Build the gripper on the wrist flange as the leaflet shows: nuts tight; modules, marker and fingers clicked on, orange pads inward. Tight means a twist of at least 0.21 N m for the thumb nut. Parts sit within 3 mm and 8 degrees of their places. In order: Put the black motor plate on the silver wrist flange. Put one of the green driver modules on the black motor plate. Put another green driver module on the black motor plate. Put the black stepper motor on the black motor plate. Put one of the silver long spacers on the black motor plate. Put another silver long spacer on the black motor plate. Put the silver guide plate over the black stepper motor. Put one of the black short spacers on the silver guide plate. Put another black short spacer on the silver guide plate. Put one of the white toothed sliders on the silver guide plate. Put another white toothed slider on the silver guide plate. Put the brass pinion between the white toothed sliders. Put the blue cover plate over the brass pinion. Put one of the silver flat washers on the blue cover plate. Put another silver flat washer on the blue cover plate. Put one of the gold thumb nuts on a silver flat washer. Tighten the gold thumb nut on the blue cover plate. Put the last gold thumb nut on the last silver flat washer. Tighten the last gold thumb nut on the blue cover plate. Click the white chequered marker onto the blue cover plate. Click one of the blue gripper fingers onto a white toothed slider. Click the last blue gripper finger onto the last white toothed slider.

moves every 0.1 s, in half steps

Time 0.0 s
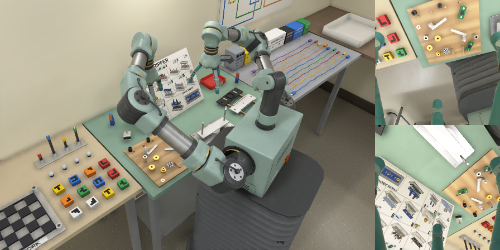C543 R530711556500600500442500419142t500418647i571541647m429541647e585679589 L465700511500600500558500581142t500582647i571459647m429459647e464655441

R501498497t500501500i499500500m501500500 L501498496t500499500i499501500m501500500
R509498507500496500500t500509500i492496500m508496500 L499498485t500491500i492505500m508505500
R521498524500488500500t500512500i490494500m510494500 L497498467t500488500i490506500m510506500
R540496549500478500500t500511500i491494500m509494500 L494498439t500489500i490505500m510506500
R558496575500464500500t500508499i491495499m509495499 L490496410t500492500i491505500m509505500
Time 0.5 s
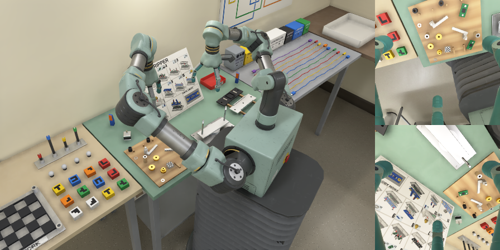C543 R532711559500600500445500416125t500430647i561535647m439535647e589679590 L465701508500600500558500581126t500571647i561465647m439465647e463655438

R578496602500452500500t500506500i491495500m509495500 L487496382t500494500i490505500m510506500
R594498624500440500500t500505500i491495500m509495500 L484496355t500495500i490506500m510506500
R605500639503434501500t500506500i490494500m510494500 L482498337t500495500i491506500m510505500
R612504647503430501500t500507500i496498500m504498500 L480498327t500493500i490506500m510506500
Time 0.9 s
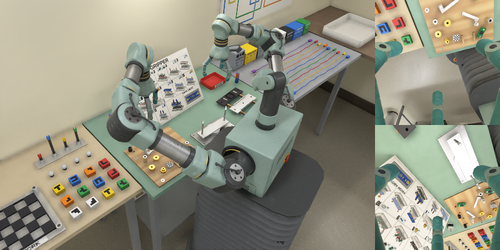C543 R544711577500600499469499405104t500437647i551529647m449529647e607679590 L462700489500600500558500581104t500564647i550471647m450471647e459655420

R612518647503426501500t500508500i496498500m504498500 L479500323t500492500i490506500m510506500
R609542644502426499500t500508500i497499500m502499500 L479500323t500492500i490506500m510506500
R601574632502426499500t500503500i489494499m511494499 L479502329t500492500i490506500m510506500
R589608617502426499500t500499500i498499500m502499500 L481504341t500491500i490506500m510506500
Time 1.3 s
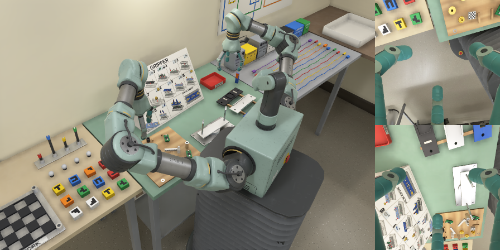C543 R560716599499600499506499400090t500446647i545527647m454527647e624683588 L459700463500600501558500581080t500554647i539478647m461478647e459659394

R573636595502426499500t500501500i501500500 L483512360t500491500i490506500m510506500
R558658575502426499500t500502500 L487522382t500489500i495503500m505503500
R544666553502428499500 L490530410t500488500i495502500m504502500
R531666536502432499500 L494536439t500488500
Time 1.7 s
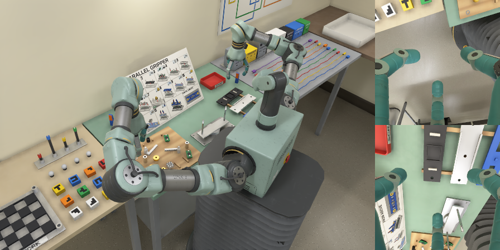C543 R568734611500600499539499408090t500446647i545526647m455526647e633694587 L457702446500600501558500581060t500543647i531483647m469483647e463665377

R520652521503438501500 L496530465t500496499i492504498m507504498
R513634513503448501500 L500520481t500489497i483510494m517510494
R508610506501458502500 Lt500498500i501500500m500500499
R505586502501468502500 Lm495497501
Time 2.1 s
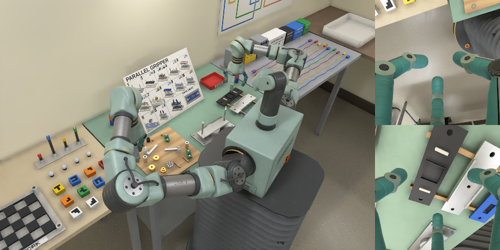C543 R572759615500600500568500426090t500447647i546526647m455526647e636701586 L457707440500600500558500581034t500531645i519489644m480489644e463668373

R504556499
R501530497
R501512497
R501502497500498500500
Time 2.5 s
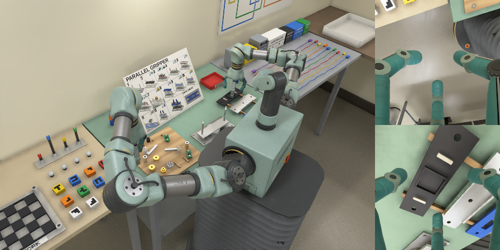C543 R572767615500600500574500432090t500447647i546526647m455526647e636702586 L457707440500600500558500581050t500533647i528484647m471484646e463669372

hold
hold
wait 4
R501494496 L501496496
hold
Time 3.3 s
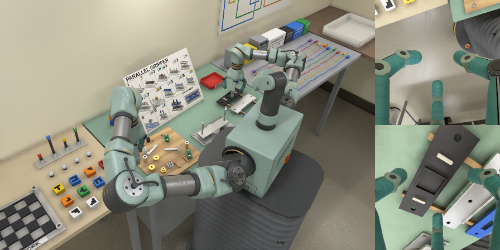C543 R572767615500600499574500433090t500447647i546526647m455526647e636702586 L457707440500600500558500581050t500533647i529484647m471484646e463668373

hold
hold
R501498497
R499510492502500499500
R497522486502502499500
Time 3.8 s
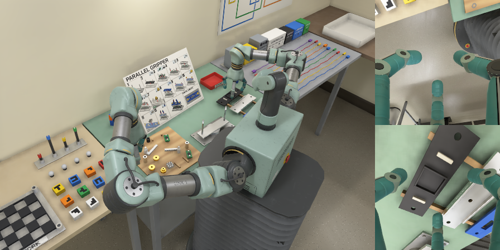C543 R572767615500600500574500433090t500447647i546526647m455526647e636702586 L457707439500600500558500581050t500533647i529484647m471484646e463668372

R497538486
R498546488
R500544494
R499536496
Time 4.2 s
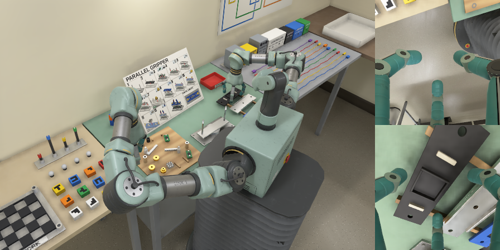C543 R571774613500600500573500432090t500447647i546526647m455526647e636704586 L457707439500600500558500581050t500533647i529484647m471484646e463668372

R501522497
hold
R501504497
hold
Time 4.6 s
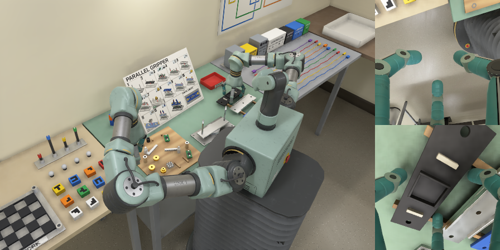C543 R571777613500600500573500432090t500447647i546526647m455526647e635704587 L457707439500600500558500581050t500533647i529484647m471483646e463668372

hold
hold
Rt500504500i496498500m503498500
Rt500505500m504497500
Rt500505500i496498500
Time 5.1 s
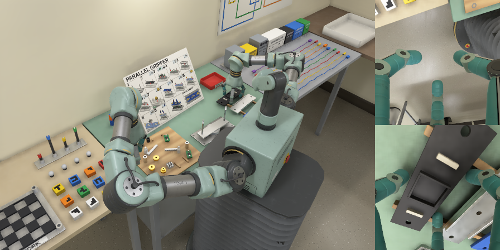C543 R571777613500600500573500432083t500450647i543525647m457525647e635704587 L457707439500600500558500581050t500533647i529484647m471483646e463668372

Rt500505500i496497500m504497500
Rt500505500i496497500m504498500
Rt500505500i496497500m504498500
Rt500499500i496498500m504498500
Rt500499500i500500499m504497500
Ri501500500m504497500
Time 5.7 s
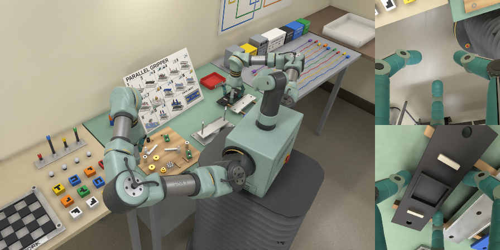C543 R571777613500600500573500432075t500452647i539523646m462522647e635704587 L457707439500600500558500581050t500533647i529484647m471484646e463668372

Rm504497500
Rt500504499i495497500m503498499
Rt500508499i490494499m507495498
Rt500511498i487492497m510493497
Ri491494498
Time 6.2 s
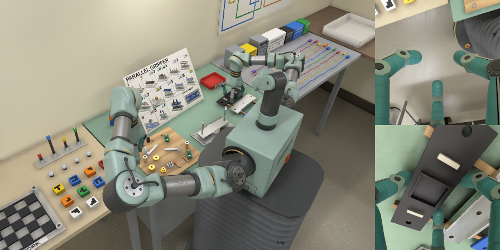C543 R571777613500600500573500432069t500453647i534521646m466521646e635704587 L457707439500600500558500581050t500533647i529484647m471484646e463668372

Rt500513498i492493498m509492498
R501492497i494492499m506492499
R501474497t500511499i495492499
R499450498500492500500
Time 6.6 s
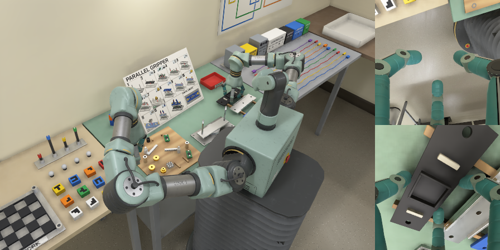C543 R571776613500600500573500432066t500454646i533521646m468520646e635704587 L457707439500600500558500581050t500533647i529484647m471483646e463668372

R496422495500462500500
R494400489500428500500i496491498m505491498e497474499
R486390477500398500500e494466500
R476388466500384500500
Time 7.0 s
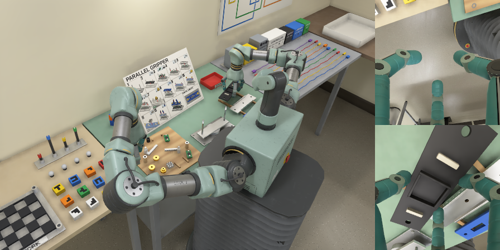C543 R571764612500600500589500454066t500453647i533520646m468520646e636701586 L457707440500600500558500581050t500533647i529484647m471483646e463668372

R464398451500378500500t500512498m503491498
R456410439500376500500
R445426426500374500500 L501498497
R440440417500372500500i498492499
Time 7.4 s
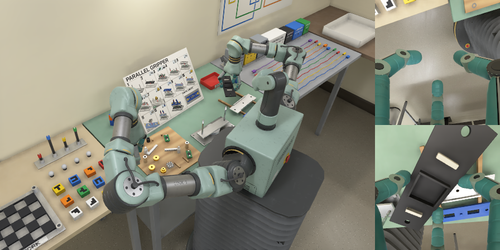C543 R565750605500600500599500515066t500452647i533520646m468519646e633696587 L457707439500600500558500581050t500533647i529484647m471483646e463668372

R435456410500374500500
R432468407500374500500
R429480406500374500500i498492499m502492499e435458514
R429488404498374501500e431458513
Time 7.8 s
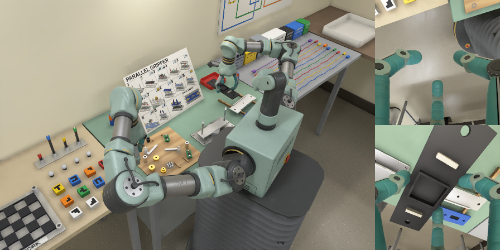C543 R555745592500600500569500572066t500452647i533519646m468519646e625691589 L457707439500600500558500581050t500533647i529484647m471483646e463668372

R429494404498374501500
R429494404498374501500
R429496404498374501500
R429496404499376503500
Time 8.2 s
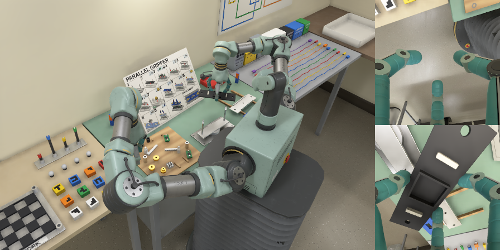C543 R544744577500600500511500599066t500452647i533519646m468519646e613685591 L457707439500600500558500581050t500533647i529484647m471483646e463668372

R431498405499378503500
R435498410499384503500
R445498422500402500500
R455498437500424500500
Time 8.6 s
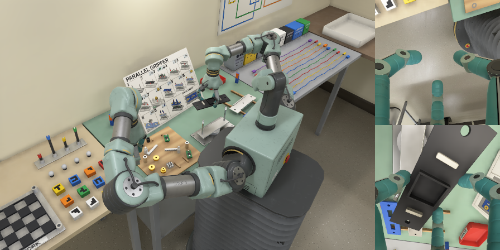C543 R534744564500600500452500588066t500452647i533519646m468519646e599680591 L457707439500600500558500581050t500533647i529484647m471483646e463668372

R473498459500454500500
hold
hold
hold
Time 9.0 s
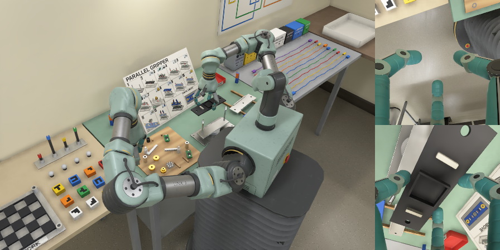C543 R530744559500600500436500577066t500452647i533519646m468519646e593679590 L457707439500600500558500581050t500533647i529484647m471483646e463668372

R501496497498498501500
hold
hold
R502498499
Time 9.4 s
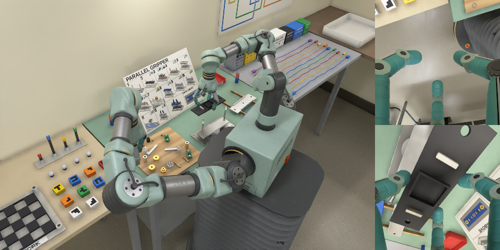C543 R530744559500600499435501576066t500452647i533519646m468519646e593679590 L457707439500600500558500581050t500533647i529484647m471483646e463668372

R504498499
R514498487
R526498472502500499500
R537500460
R542504456e508496499
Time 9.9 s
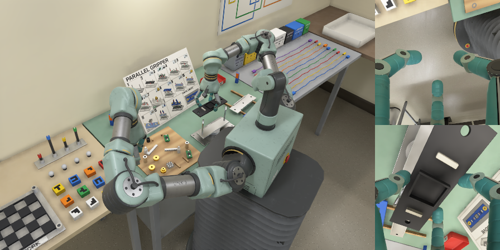C543 R533744556500600499435500576066t500452647i533519646m468519646e594679590 L457707439500600500558500581050t500533647i529484647m471484646e463668372

R536512462
R526518472
R516516484
hold
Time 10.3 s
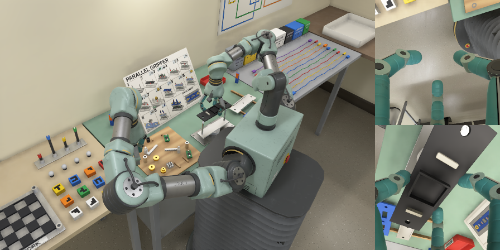C543 R537747551500600500435500576066t500452647i533519646m468519646e595679590 L457707439500600500558500581050t500533647i529484647m471483646e463668372

hold
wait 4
R502498499
R503500501
hold
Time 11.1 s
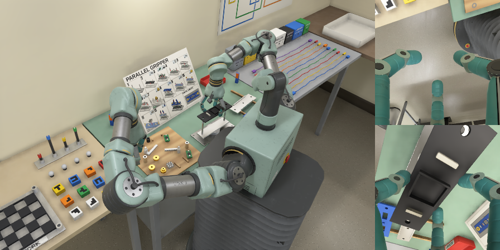C543 R537747551500600500435500576066t500452647i533519646m468519646e595680590 L457707439500600500558500581050t500533647i529484647m471483646e463668372

hold
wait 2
R501498497
R501502497
R501506497
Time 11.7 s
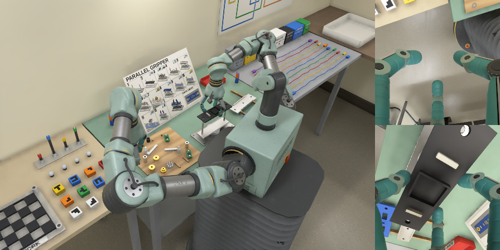C543 R537748551500600500435500576066t500452647i533519646m468519646e595680590 L457707439500600500558500581050t500533647i529484647m471483646e463668372

R501510497
R501512497
R501514497
R502512499500498500500
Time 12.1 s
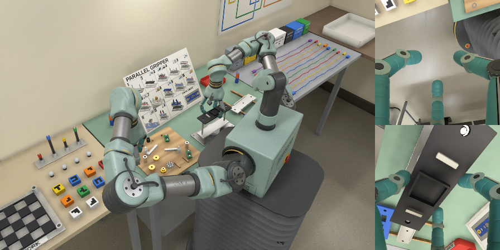C543 R537750551500600500435500576066t500452647i533519646m468519646e594681591 L457707439500600500558500581050t500533647i529484647m471483646e463668372

hold
hold
hold
hold
R502518499
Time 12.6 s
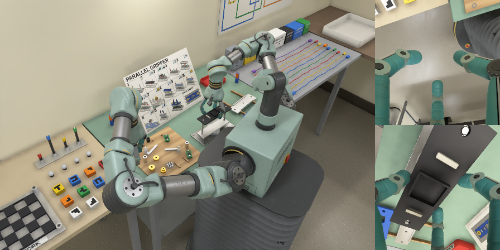C543 R537751551500600500434500575066t500452647i533519646m468519646e594682591 L457707439500600500558500581050t500533647i529484647m471483646e463668372

R502540499
R502564499
R502578499
R504582499
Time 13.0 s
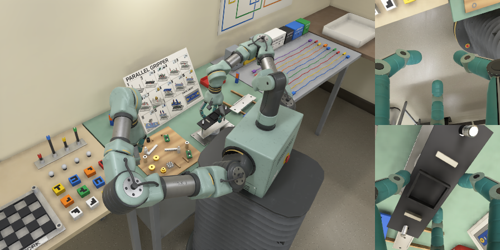C543 R538758551501600500434501575064t500453647i533519646m469516646e593686592 L457707439500600500558500581050t500533647i529484647m471484646e463668372

R502584499i491495498m507498498
R500572500t500511499i489498498m510499498
R500556500t500509499i489498498m510499498
R501534497t500508499i492497499m508497499
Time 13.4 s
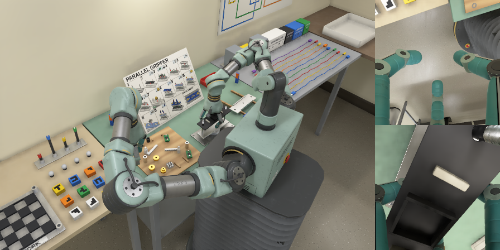C543 R537769551501600500434501575044t500466645i525514644m476513644e590693593 L457707439500600500558500581050t500533647i529484647m471483646e463668372

R502496499t500499502i502502503m498502503
R502486499t500500502i501501503m499501503
Rt500500503i501500503m500501503
Rt500504501i497498501m502499501
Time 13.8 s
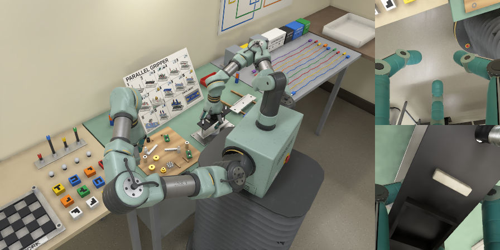C543 R537770551500600500434501575039t500469646i523513646m478513646e590693593 L457707439500600500558500581050t500533647i529484647m471483646e463668372

Rt500505500i496498500m504498500
Rt500503500i495497500m504497500
Rt500493500i510506500m490506500
R502498499t500482499i518510500m482510500
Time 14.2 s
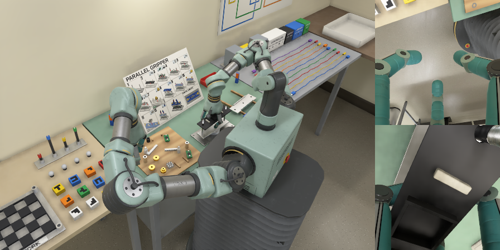C543 R537770551500600500434500575033t500471647i520511647m480511647e591692593 L457707439500600500558500581050t500533647i529484647m471483646e463668372

Rt500481499
Rt500490500
Rt500499500
Rm498501500
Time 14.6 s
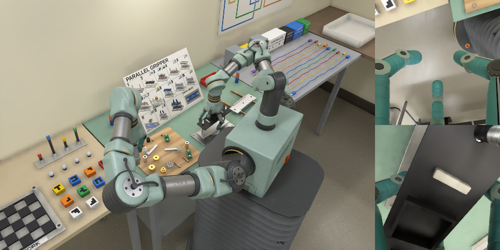C543 R537770551500600500434500575070t500456647i537521647m463521647e591693593 L457707439500600500558500581050t500533647i529484647m471483646e463668372

R503496497
R505494496500502500500
R505492496
hold
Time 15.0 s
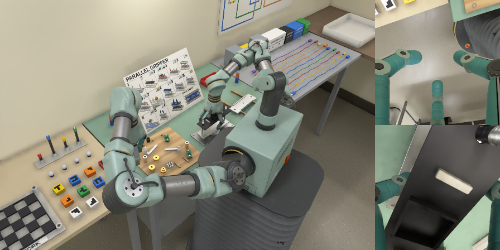C543 R538769550500600500435501576070t500457646i537521647m463521647e591692593 L457707439500600500558500581050t500533647i529484647m471483646e463668372

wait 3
Rt500497500i503502500m497502500
hold
Rt500498500
hold
